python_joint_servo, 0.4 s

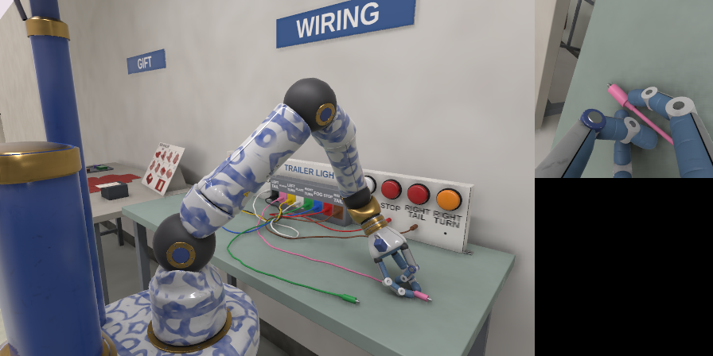R joints 45 39 33 109 -76 65 -43, 441 -312 16, -14 -66 -74, 17 72 -68, 22, tips 0 26 111, 14 5 145, -15 6 146. Torso joints 500. Base. Camera -279 -465 426, 76 61 -22, 62 -78 -1
arm.servo_j([0.785, 0.675, 0.570, 1.905, -1.327, 1.138, -0.747])
arm.gripper.move(0.022)
arm.move_thumb(0.000, 0.026, 0.111)
arm.move_index(0.014, 0.005, 0.145)
arm.move_middle(-0.015, 0.006, 0.146)
torso.move(0.500)
base.move(0.000, 0.000, 0.000)

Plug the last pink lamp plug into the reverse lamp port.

arm.servo_j([0.786, 0.679, 0.568, 1.906, -1.329, 1.134, -0.746])
arm.gripper.move(0.012)
arm.move_index(-0.007, -0.002, 0.135)
arm.move_middle(0.009, -0.002, 0.133)
